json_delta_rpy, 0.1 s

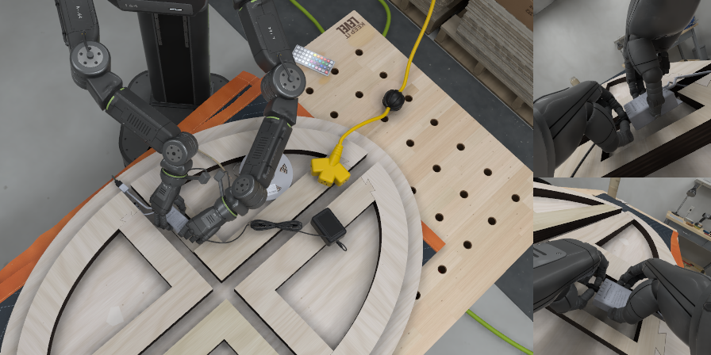R 666 101 73, 22 25 -94, 76 -64 1, 35, tips 11 15 105, 20 62 105, 5 62 105, -9 36 47, -18 35 42. L 696 129 61, 14 -48 -86, -67 60 -44, 2, tips 14 -26 91, 16 -43 91, 6 -38 52, -8 -36 47, -18 -35 43. Camera 1195 257 1643, -39 4 -92, -5 100 6

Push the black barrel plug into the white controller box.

{"right": {"grip": 0.24}, "left": {"position": {"x": -1.7, "y": -2.2, "z": -0.1}, "grip": 0.00, "thumb": {"thumb_x": -0.3, "thumb_y": -1.0, "thumb_z": 0.0}, "index": {"index_x": 0.0, "index_y": 1.0, "index_z": -1.0}}}
